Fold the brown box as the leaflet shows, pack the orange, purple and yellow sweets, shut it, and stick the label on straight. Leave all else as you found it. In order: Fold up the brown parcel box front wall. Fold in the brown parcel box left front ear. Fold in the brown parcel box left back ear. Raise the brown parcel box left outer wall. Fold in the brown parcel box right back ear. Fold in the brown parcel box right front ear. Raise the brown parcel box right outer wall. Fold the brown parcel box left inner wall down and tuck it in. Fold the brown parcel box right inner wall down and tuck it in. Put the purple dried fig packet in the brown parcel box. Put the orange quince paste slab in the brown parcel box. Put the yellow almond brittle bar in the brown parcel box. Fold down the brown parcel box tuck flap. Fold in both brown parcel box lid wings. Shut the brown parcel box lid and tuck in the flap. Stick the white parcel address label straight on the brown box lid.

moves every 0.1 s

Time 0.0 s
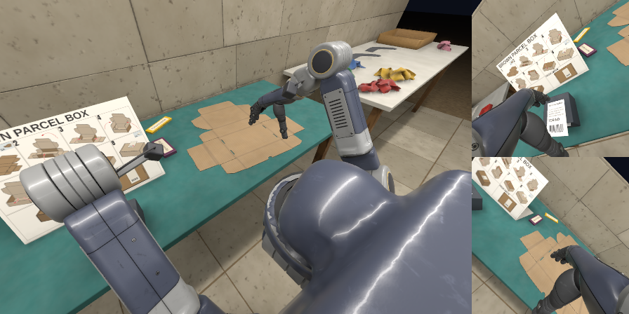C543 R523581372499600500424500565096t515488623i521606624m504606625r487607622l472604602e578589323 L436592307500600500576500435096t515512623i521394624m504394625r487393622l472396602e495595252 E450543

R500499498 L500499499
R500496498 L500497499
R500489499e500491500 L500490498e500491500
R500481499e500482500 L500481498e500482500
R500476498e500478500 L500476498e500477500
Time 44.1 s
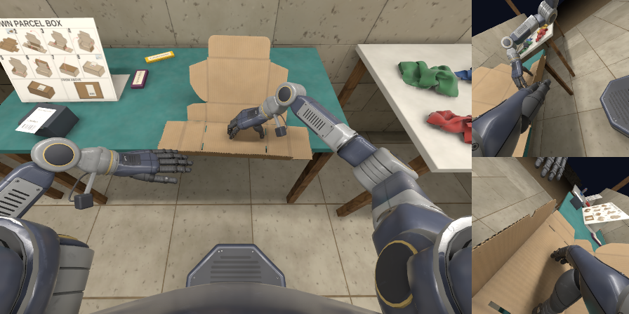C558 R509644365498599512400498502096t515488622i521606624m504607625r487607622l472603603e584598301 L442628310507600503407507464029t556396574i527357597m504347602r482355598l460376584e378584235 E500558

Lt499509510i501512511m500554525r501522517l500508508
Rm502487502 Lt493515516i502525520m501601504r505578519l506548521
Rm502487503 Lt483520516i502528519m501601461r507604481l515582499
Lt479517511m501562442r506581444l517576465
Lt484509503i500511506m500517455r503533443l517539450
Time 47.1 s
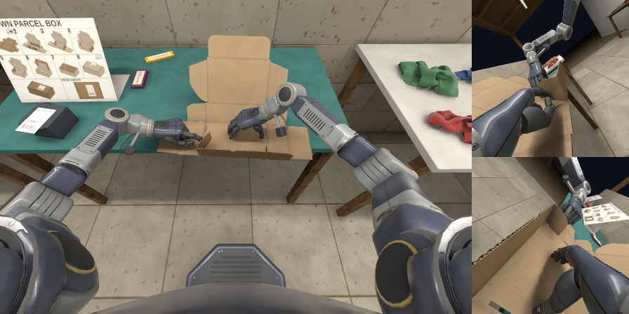C558 R509644364497599512400497502096t515489623i521606624m504605626r487607622l472604603e584598301 L458645355547588505412547490000t533422595i528390621m505460564r490463558l478463555e395599280 E500558

Rm502492502 L524507484
L516504484i501499500e498506489
Rm502492501 L508502490
hold
Li501500500
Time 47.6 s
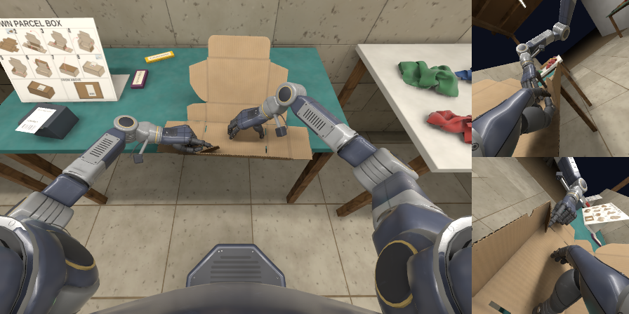C558 R509643364498599512400498502096t515489623i521606624m504606625r487607622l472604603e584598301 L463646350547588505412547490000t533422595i528389621m505460564r490463558l478463555e395602276 E500558

Rm502493501 Li501500500
Li502501500
Rt502504501 L499499501
L494498506
L488496512
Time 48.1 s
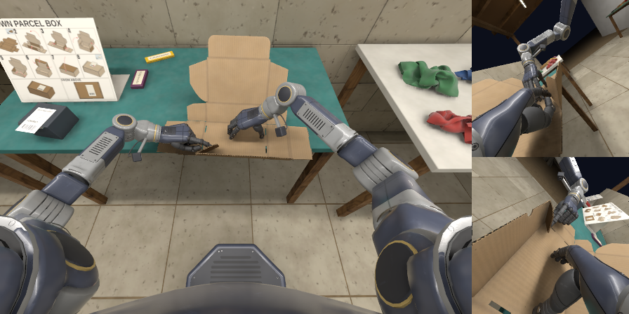C558 R509644364498599512400498502096t515489623i521606624m504606625r487607622l472604603e584598301 L462646351547588505412547490000t533422595i529390621m505460564r490463558l478463555e395602277 E500558

L481494514
Rm501493502 L476492512i500501501
L472491507e495489505
L471492503i499500500e493489502
L472495501500499501500e494492500
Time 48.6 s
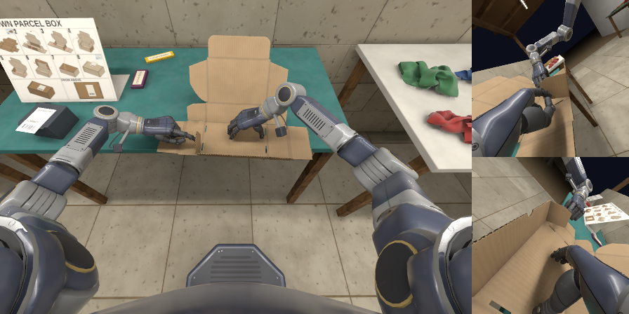C558 R509644364498599512400498501096t515489623i521606624m504606625r487607622l472604603e584597301 L447642356547588506412547490000t533422595i529390622m505460564r490463558l478463555e393597280 E500558

L474496501498497501500e495493500
Rm502494502 L478495504495494501500
L483494507492491501500
Rm502494503 L486494509490489502500
Rt503503501 L487493509490488502500
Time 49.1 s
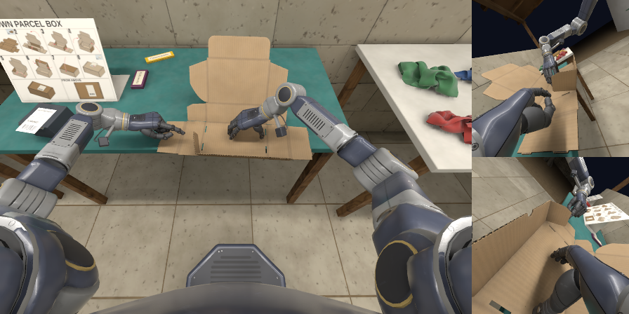C558 R509644364498599512400498501096t515490623i521606624m504606625r487607622l472604603e584598301 L436640359544590501414543471000t533422595i529390621m505460564r490463558l478463555e391594280 E500558

L488493509491488502500
Rm502494502 L488493509491488502500
L487494509490488502500
L487494509490488502500e495488504
L489494510490488502500e495487505
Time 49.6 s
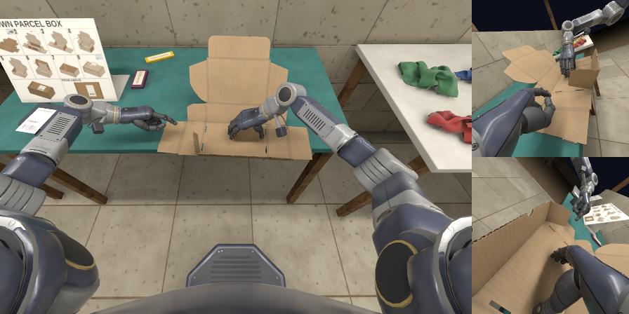C558 R509644364498599512400497501096t515490623i521606624m504606626r487607622l472604603e584598301 L430636364542591495422533448000t533422595i529390621m505460564r490463558l478463555e388589280 E500558

Rm502495501 L491495510490489501500
L496497513491489500500
L500499515491489499500
L505501516491489497500
Rm501495501 L507503517491489496500
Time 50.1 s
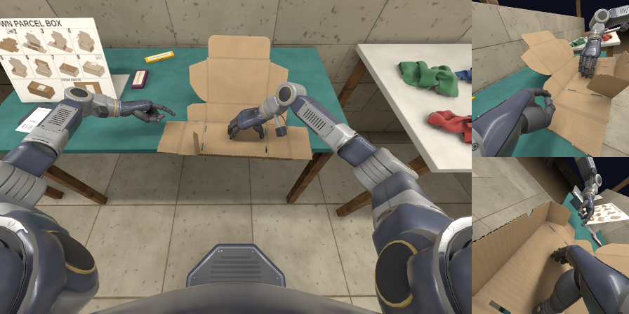C558 R509644364498599512400498501096t515490623i521606624m504606625r487607622l472604603e584598301 L428635371545588487435523427000t533422595i529390621m505460564r490463558l478463555e389585285 E500558

L508504518491489496500
Rt503502500 L508504519491489496500
Rm501496501 L509504518491489496500
L509504517491489496500
Rt503503501 L511505516492490496500
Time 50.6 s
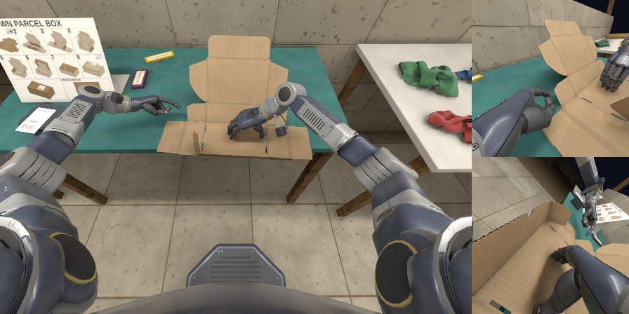C558 R509644364498599512400498501096t515490622i521606624m504606625r487607622l472604603e584597301 L432637381556581483453513412000t533422595i529390621m505460564r490463558l478463555e395586293 E500558

L512506513494492497500e511498512
Rm502495502 L508504506497496499500
L502501501499499500500
hold
hold
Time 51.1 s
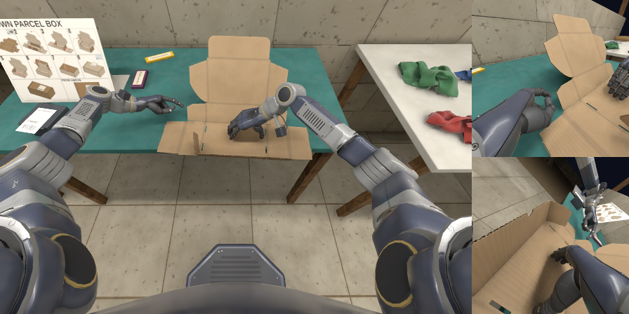C558 R509644364498599512400498501096t515490623i521606624m504606625r487607622l472604603e584598301 L436639384559578482460509409000t533422595i529390621m505460564r490463558l478463555e398585296 E500558

L503501499
L512507500
Rm502496502 L521512501
L522509497
L516503492
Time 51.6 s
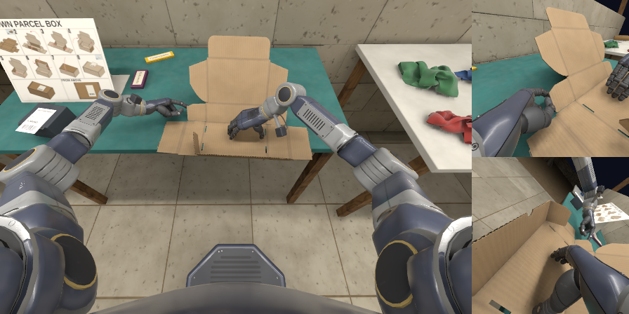C558 R509644364498599512400498501096t515490623i521606624m504606625r487607622l472604603e584598301 L443643383559578482460509409000t533422595i529390621m505460564r490463558l478463555e400588296 E500558

L507494483
L501487475e477499476
L500488470e476497472
Rm501496502 L503491469e480499473
L507494470e484500475
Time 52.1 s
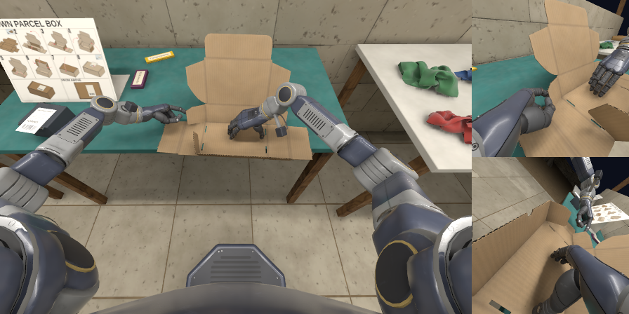C558 R509644364498599512400498501096t515490623i521606624m504606625r487607622l472604603e584598301 L445638371559579482460509409000t533422595i528389621m505460564r490463558l478463555e389588283 E500558

L512497472i501501501
L516498477i501502501
L518499483501501500500i501503501
L515501491503504501500i501502501
L511502497505507503500i501502501
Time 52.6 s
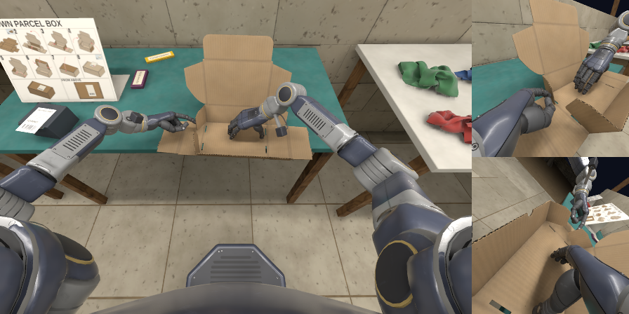C558 R509644364498599512400498501096t515490623i521606624m504606626r487607622l472604603e584598301 L452637361558579483459511410000t533422595i529390621m505460564r490463558l478463555e385589275 E500558

Rt504503500 L508503501508510505500
Rm501496501 L507504504511512506500i500501500
L506505506512512506500i500500499e507502511
L505505506511512506500
L506505506511512506500
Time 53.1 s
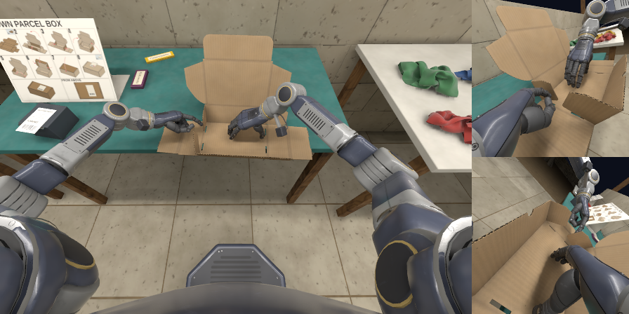C558 R509644364498599512400498501096t516490622i521606624m504607625r487607622l472604603e584598301 L455640364545588488437522425000t533422595i529391621m505460564r490463558l478463555e388590279 E500558

L508505505511512505500
L509505505508509504500i500501500
L511505505505505503500
L517506508503502502500
L523507511i500500501
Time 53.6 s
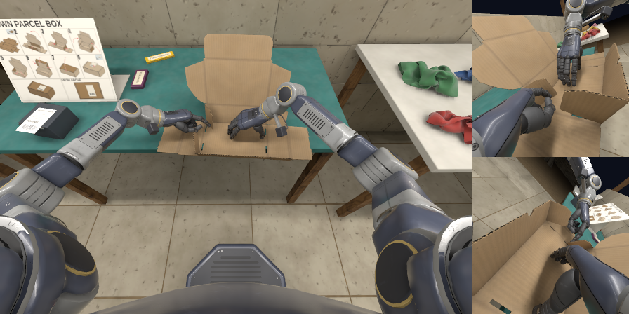C558 R509644364498599512400498501096t516490622i521606624m504607625r487607622l472604603e584598301 L462644368539592494428526436000t533422595i529393621m505460564r490463558l478463555e393593285 E500558

L521505512e513499518
L516503512e511497516
L508501507500500500500i500497499
Li500496499
L500500500
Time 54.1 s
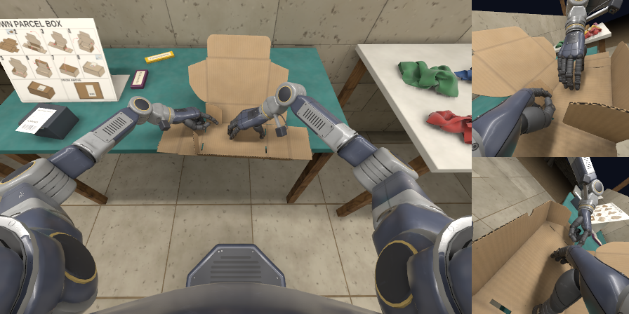C558 R509644364498599512400498501096t516490622i521606624m504607625r487607622l472604603e584597301 L467645371539592493428526436000t533422595i529391622m505460564r490463558l478463555e397592290 E500558

Rm502495501 Li500497499
Li500497498
L497498497i500496498
Rm502494502 L490495493i500498499
L481491490i499500500
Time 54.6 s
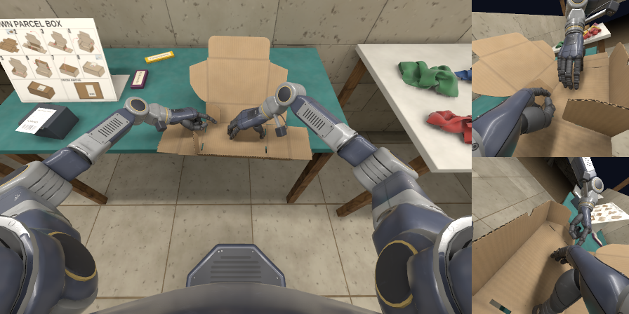C558 R509644364499599512400498501096t516490622i521606624m504607625r487607622l472604603e584597301 L465644370539592494428526436000t533422595i529387620m505460564r490463558l478463555e396592289 E500558

L474488490
L469488495i500502501e488493490
L468489503i500502501e492491497
L468491509e497492503
L468492512e501493507
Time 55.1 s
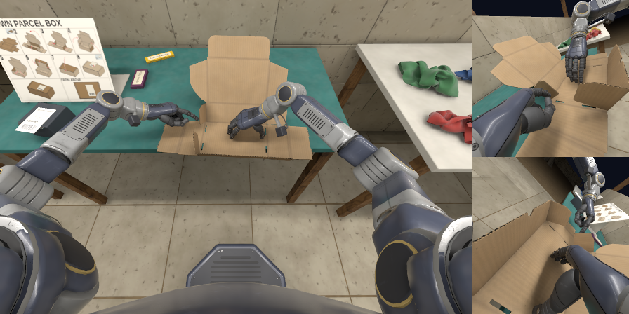C558 R509643364498599512400498501096t516490622i521606624m504607625r487607622l472604603e584597301 L447637370539592494428526436000t533422595i528389621m505460564r490463558l478463555e390588284 E500558

Rm501494502 L468493504496498499500e498493501
L467492489492495497500e491495490
L466491476489493495500e485496479
L467491469487492494500e484496474
L469495468487491493500e485497472
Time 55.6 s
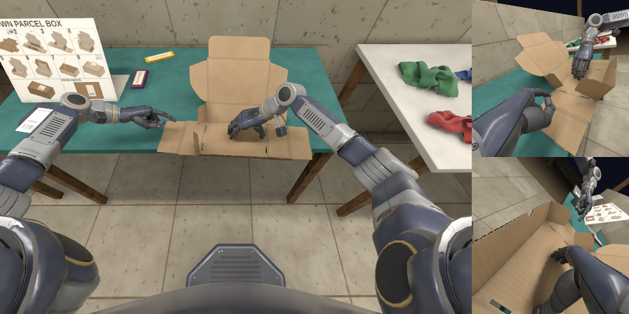C558 R509644364498599512400498501096t516490622i521606624m504607625r487607622l472604603e584598301 L429633360548586483438519424000t533422595i528390621m505460564r490463558l478463555e385586277 E500558

L473500469487490492500e489503470
Rm501494502 L475504469488489491500e492508469
L477506469489489491500e494508468
L480506472490490492500
L484505477492492493500
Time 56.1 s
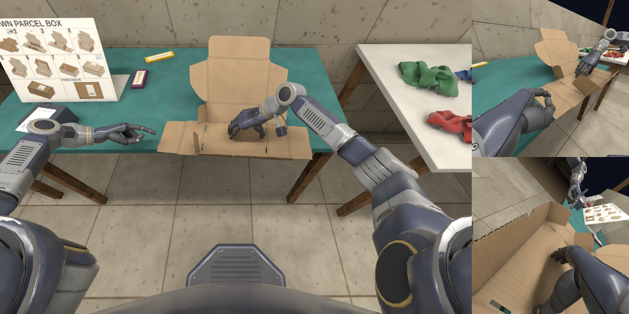C558 R509644364498599512400498501096t516490622i521606624m504606625r487607622l472604603e584597301 L418635345563574478456512411000t533422595i528390621m505460564r490463558l478463555e380589259 E500558

L489503485494495495500
hold
Rm502494502 L500501499
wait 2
L501499500
hold
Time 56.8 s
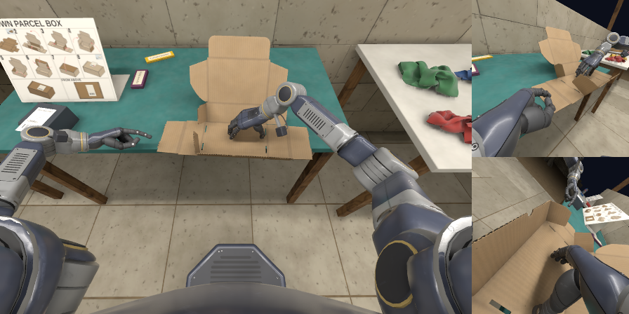C558 R509644364498599512400498501096t516490622i521606624m504606625r487607622l472604603e584597301 L415636342568570477460509409000t533422595i528390621m505460564r490463558l478463555e380590256 E500558

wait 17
Rm501494501
hold
hold
hold
Rm501494502
R502508497
R502503497
R501496497e501493504
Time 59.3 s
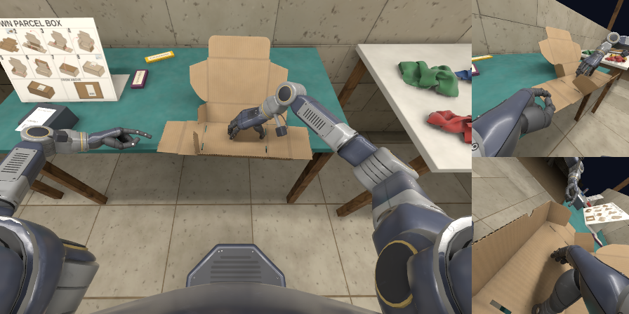C558 R509643364499599512400498501096t517491622i521606624m503606625r487607622l472604603e584597301 L415636341567570477460509409000t533422595i528390621m505460564r490463558l478463555e380590256 E500558

R497491494497500498500
R492488489496501499500t498498501m501497501
R485491483495501500500t497497501m500504499
R480496479494501500500t497497500m499505498
R478500478493500500500t498498499
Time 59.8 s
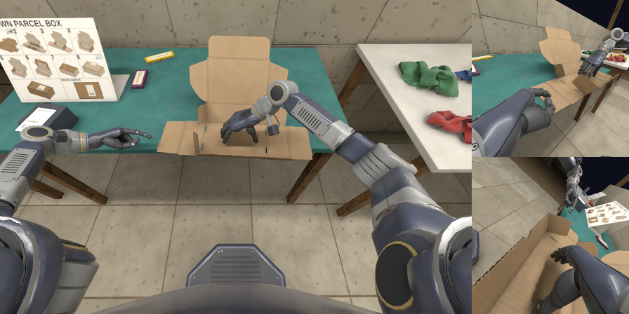C558 R503640357500600503400500502096t516489624i521606624m505604626r487607622l472604603e583596303 L415636341567570477460509409000t533422595i528390621m505460564r490463558l478463555e380590255 E500558

R478500478492501500500m499502499
R480500478492501500500t499498500m500501500
R483500479494500500500e494500503
R489500482497500501500
R496499487499500501500
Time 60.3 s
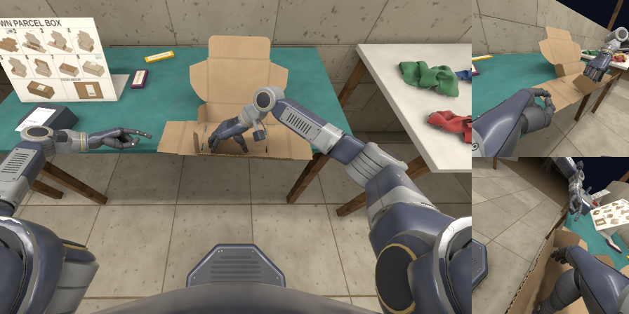C558 R493640346500600492400500503096t515487623i521606624m504606625r487607622l472604603e579596304 L415636341568570477460509409000t533422595i528390621m505460564r490463558l478463555e380590255 E500558

R502499489499497500500
R505500490500494500500
R504500498500495500500
R502500506
R501499507
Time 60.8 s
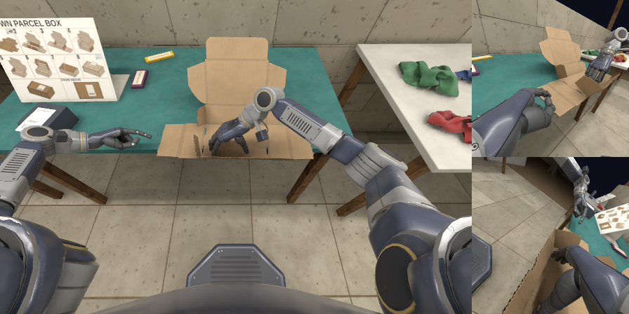C558 R494640344501600491400500497096t515488623i521606624m504606625r487607622l472604603e579597304 L415636341567570477460509409000t533422595i528390621m505460564r490463558l478463555e380590255 E500558

hold
hold
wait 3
R502500499
hold
R502500499
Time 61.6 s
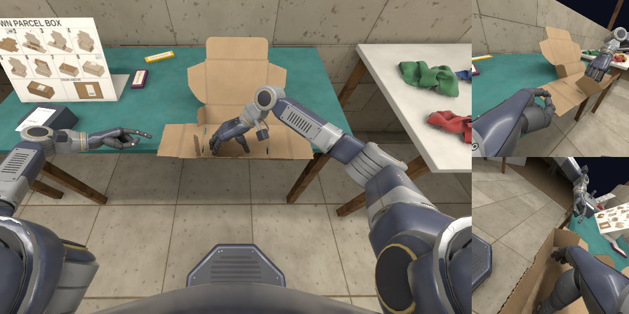C558 R495640345501600491400500497096t515488623i521606624m504606625r487607622l472604603e579596304 L415636341567570477460509409000t533422595i528390621m505460564r490463558l478463555e380590255 E500558

hold
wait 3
R508500505503501500500t500509501i500491501m500495500r500495500l500496502
R515500511506502500500
R521500516508502500500i500493501m500495500r500495500l500496502
R525500519509502500500m500495500r500496500l500499501e514499493
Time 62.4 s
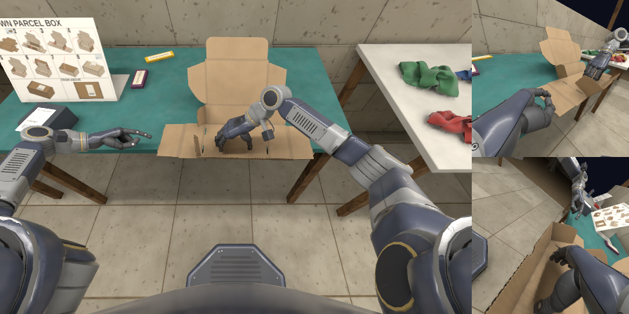C558 R500640349501600499400501499088t515496624i521597625m504601625r487602622l473597606e582597302 L415636341567570477460509409000t533422595i528390621m505460564r490463558l478463555e380590255 E500558

R525501520509502500500m500495500r500496500e513499493
R521502516508502500500e510501493
R513507509505502500500e505504494
R506512504503501500500e501505496
R502512501
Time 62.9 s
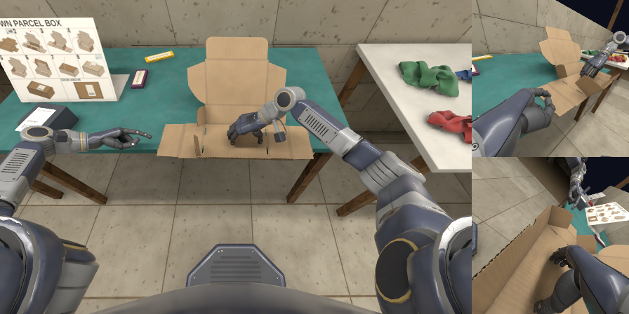C558 R508643357500599511400500503086t515496624i522597625m504597625r487598622l472597606e587598299 L415636341567570477460509409000t533422595i528390621m505460564r490463558l478463555e380590255 E500558

R501511499
hold
R501511500499500498500t501501501
hold
Ri499500500
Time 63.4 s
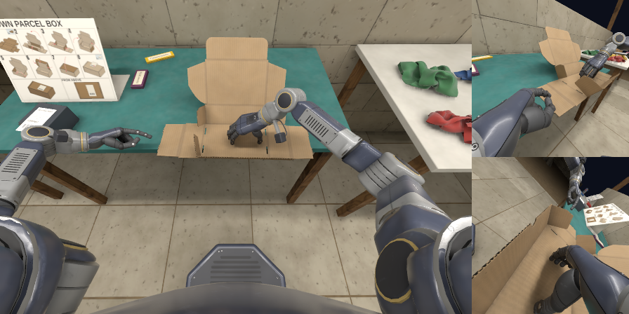C558 R508643358499599511400498502086t515496624i521597625m504597625r487598622l472597606e587599299 L415636342567570477460509409000t533422595i528390621m505460564r490463558l478463555e380590256 E500558

Ri499500500 L499501499
L494506491500498500500
Rt501502500 L489512484500497500500
L492521483500497500500e503508484
R501511499 L498528487e505510490
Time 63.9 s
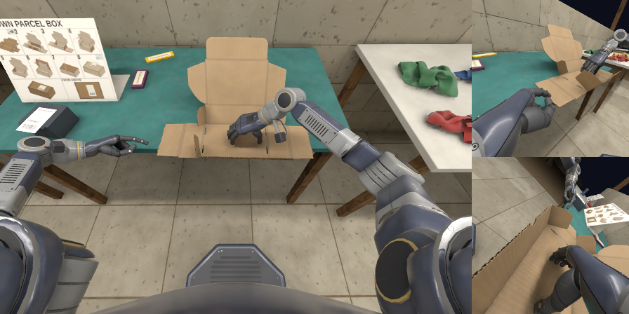C558 R508643358499599511400499502086t515496624i521597625m504597625r487598622l472597606e586598299 L412639338568570479463509408000t533422595i528390621m505460564r490463558l478463555e381593251 E500558

Rt501503501 L505531494e507512499
L511530498
Rt501503501 L520523500
L526513500
L526496500
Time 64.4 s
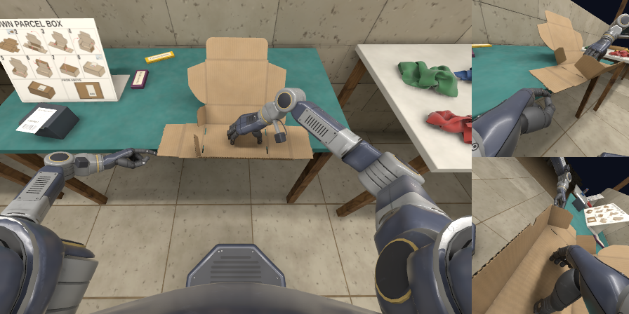C558 R508643358499599511400499502086t515496624i521597625m504597625r487598622l472597606e586598299 L419655335568570480463509407000t533422595i528390621m505460564r490463558l478463555e385600250 E500558

L522481501
Rt501504500 L519473501e493490492
L518472502501501500500i501500500e492488496
Rt501504501 L515477505503505501500
Ri499500501 L511483509506509501500
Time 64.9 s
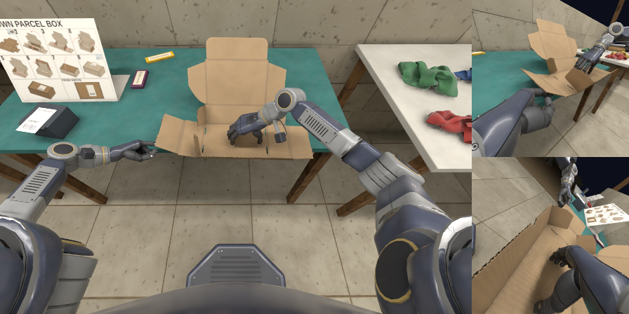C558 R508643358499599511400499502086t515496624i521597625m504597625r487598622l472597606e586599299 L428644336568571480462510408000t533422595i528390622m505460564r490463558l478463555e383596249 E500558

L508487512508513501500
Rt501504501 L506489513509515502500
Ri499500500 L505490513509516502500i501500499
Rm500499500 L505491513509516501500
Rt500508501i500498500m500498500 L506492513510515501500i501498499
